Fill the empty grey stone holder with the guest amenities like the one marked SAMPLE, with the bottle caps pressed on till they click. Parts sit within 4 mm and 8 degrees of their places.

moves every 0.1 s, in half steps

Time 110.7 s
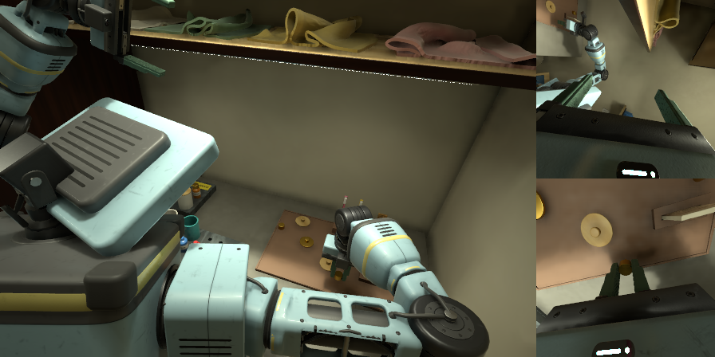C534 R554670377501600501593500462022e563603300 L453523390592532478532405496110e357565388

R431426517
R410438523
R400454524
R394466527
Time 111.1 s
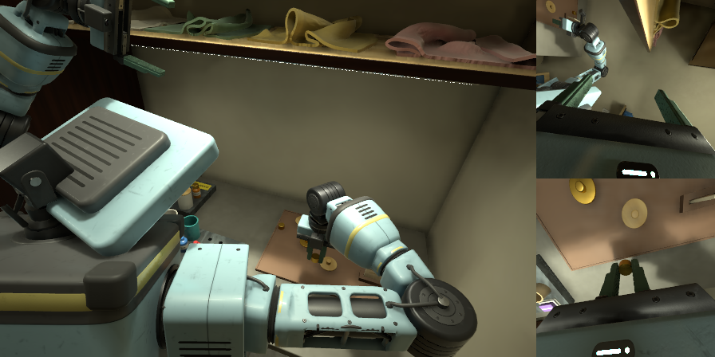C534 R533655382501600501593500462022e564605309 L453523390592532478532405496110e357565388

R392476527
R390482527
R390488527e489514612
R388492527e478510617
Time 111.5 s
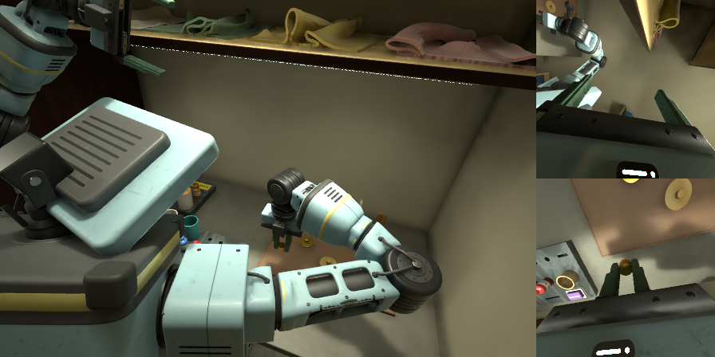C534 R512652387500600501593500462022e563609330 L453523390592532478532405496110e357565388

R388494529e468508620
R388500527
R390500527
R390502527
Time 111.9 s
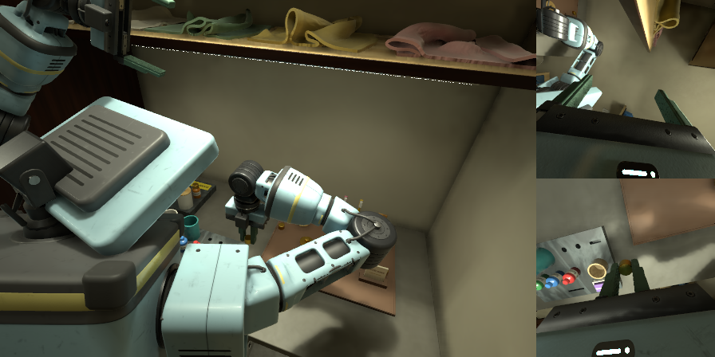C534 R485651393500600500593500462022e554611356 L453523390592532478532405496110e357565388

R388502527e425504610
R388502527
R388500527
R388502527
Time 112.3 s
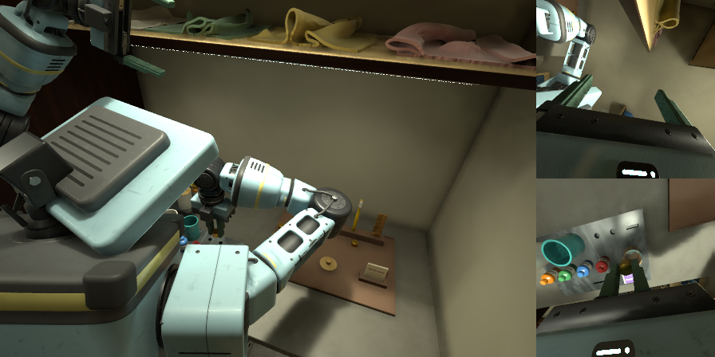C534 R464652398500600500593500462022e537612379 L453523390592532478532405496110e357565388

R388506527
R390508527e402498562
R390510527500500502500e401498552
R392516527e402504542
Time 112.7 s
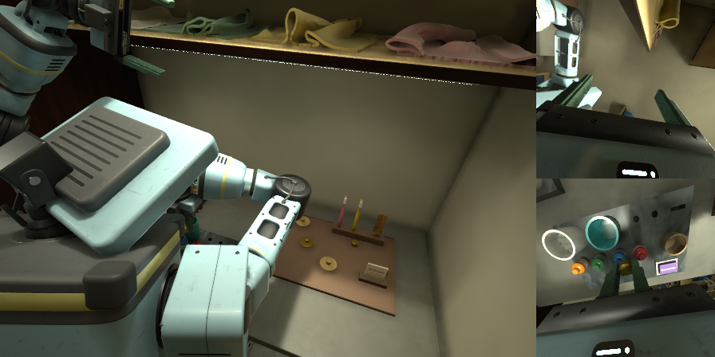C534 R437653405499600499593500462022e515612393 L453523390592532478532405496110e357565388

R400522524e407508534
R427528517
R459528510
R484518506
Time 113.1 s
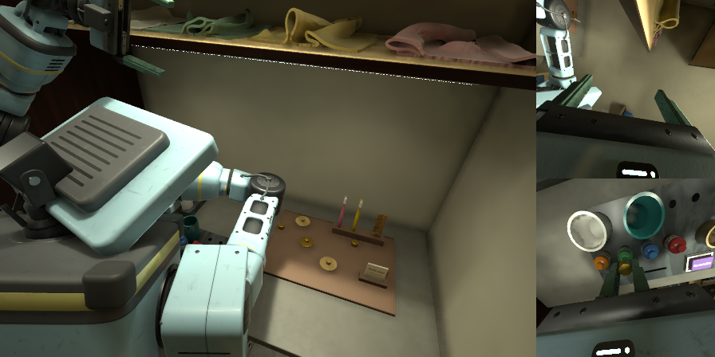C534 R423659408499600499593501462022e500614398 L453523390592532478532405496110e357565388

hold
hold
hold
R502502502500498500500
R502504502
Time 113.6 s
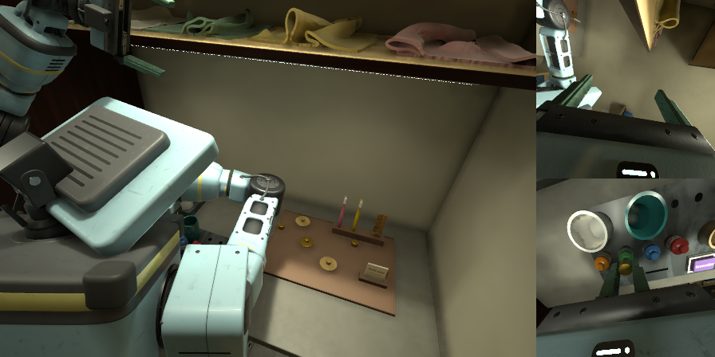C534 R423659408499600500593501463022e499615398 L453523390592532478532405496110e357565388

R502514500
R502520500
R500522500
R500520500
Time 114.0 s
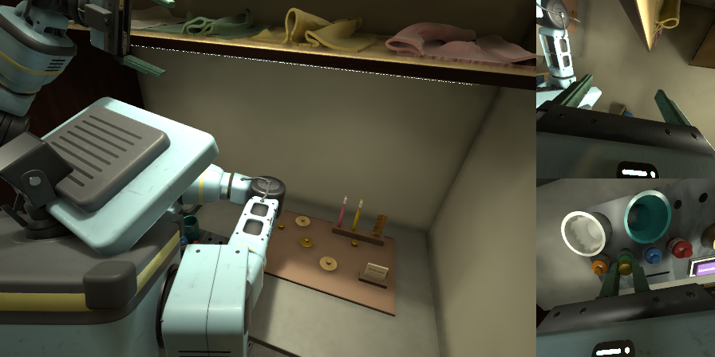C534 R424663408499600499593501463022e500617397 L453523390592532478532405496110e357565388

R500520500
R500524500
R500526500
hold
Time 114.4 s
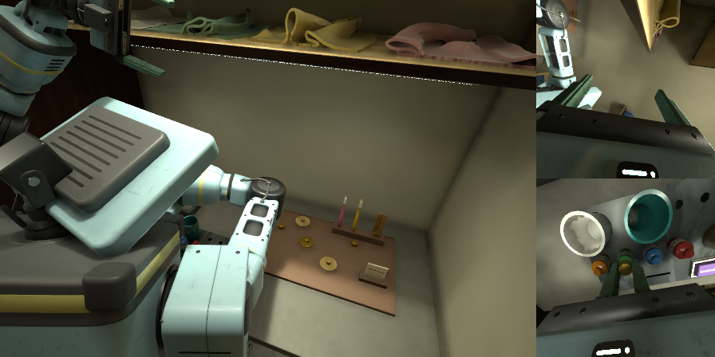C534 R424663408499600500593501463022e500617397 L453523390592532478532405496110e357565388

hold
R500512500
R500502500498500500510
R500500500498500500507
hold
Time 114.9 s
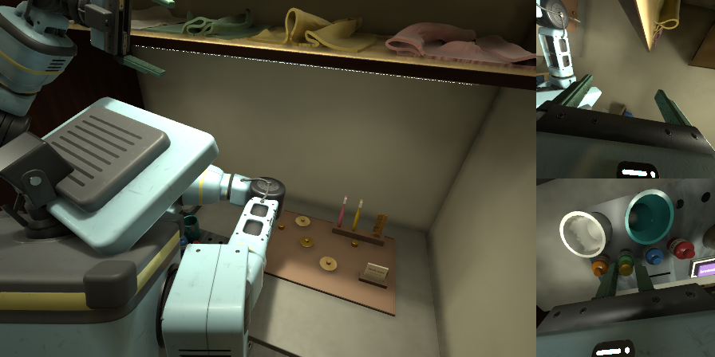C534 R423663409499600499593501463030e500618397 L453523391592532478532405496110e357565388

hold
R500496500
R500482500
R504464502
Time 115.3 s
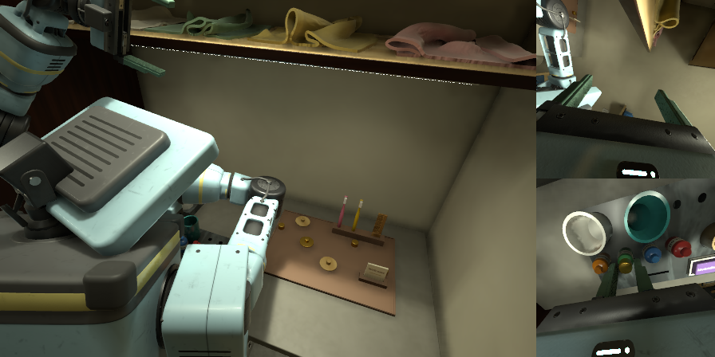C534 R424662408499600499593501463029e500617397 L453523390592532478532405496110e357565388

R527456507
R556460516500500500497
R581470524e568480479
R595480529e578484472
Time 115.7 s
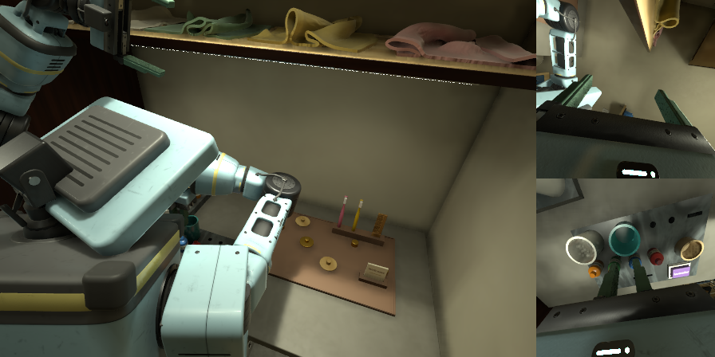C534 R437653412498600500593501463026e509612395 L453523390592532478532405496110e357565388

R602488530
R602492530
R602494530
R602496530
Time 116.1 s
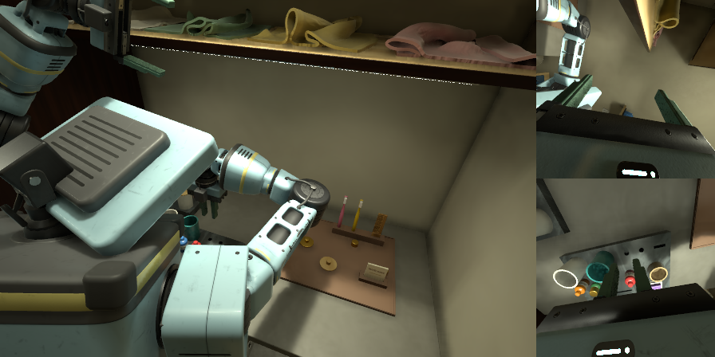C534 R456651418498600500593502463026e526612387 L453523390592532478532405496110e357565388

R602498530
R602500530e552494459
R602500530e548492459
R602500532e544494459
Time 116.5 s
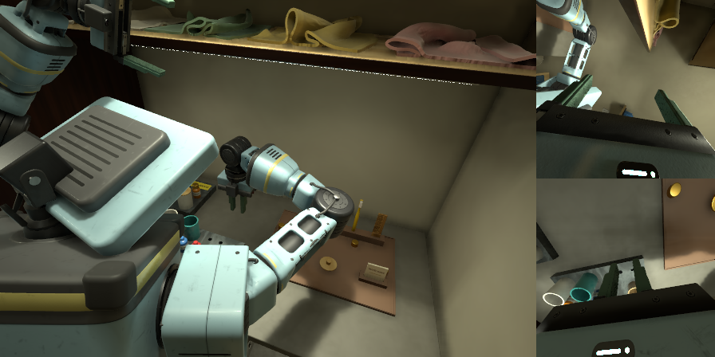C534 R478651425498600500593501463026e538611378 L453523390592532478532405496110e357565388

R602502530
R602502530502500498500
R600508530
R600512530
